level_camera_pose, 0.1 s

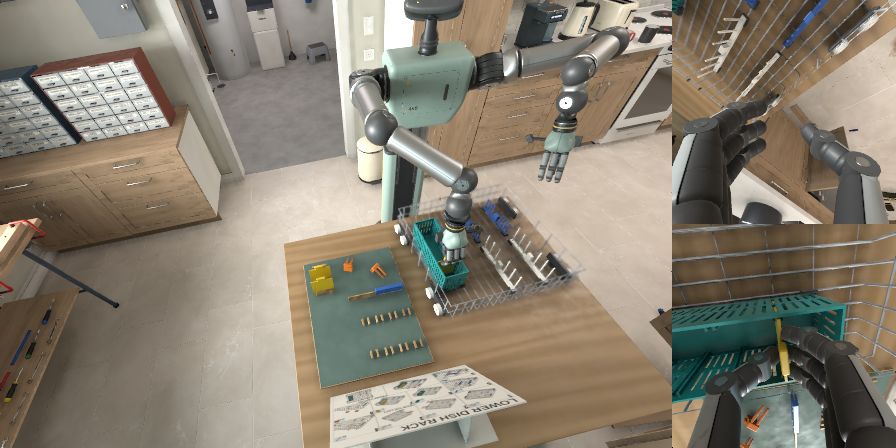R 308 894 599, 2 99 -13, 20 -13 -97, 3, tips 0 -12 145, 23 6 147, 0 9 147, -23 7 146. L 659 713 793, 2 96 -28, 60 21 77, 35, tips 0 27 145, 23 -26 146, 0 -26 146, -23 -26 147. Base. Camera 1014, -7 75 66, 100 10 0
R577724400502599487520487403003t500500500i500500500m500500500r500500500 L665678448502596472560521577035t500500500i500500500m500500500r500500500 B500500500

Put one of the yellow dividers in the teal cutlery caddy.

R577724400502599487520487403001 L665678448503596472560521577036
